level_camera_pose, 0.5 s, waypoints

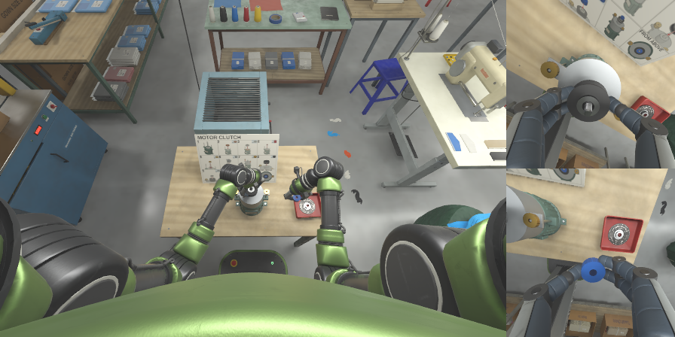R 182 827 286, 0 100 0, 97 0 25, 22, tips 0 -18 145, 12 19 146, -12 23 147. L -7 865 336, 0 100 0, 87 0 50, 43, tips 0 29 145, 12 -30 146, -12 -31 146. Base. Head 0 63. Camera 1824, 0 89 45, 100 0 0
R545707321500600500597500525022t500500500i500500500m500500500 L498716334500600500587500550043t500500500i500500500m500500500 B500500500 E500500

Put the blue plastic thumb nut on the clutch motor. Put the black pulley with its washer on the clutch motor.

R545707322500600500597500525007t500519492i500485495m500480493 L498717334501600500586499550065t500512500i500487500m500487500
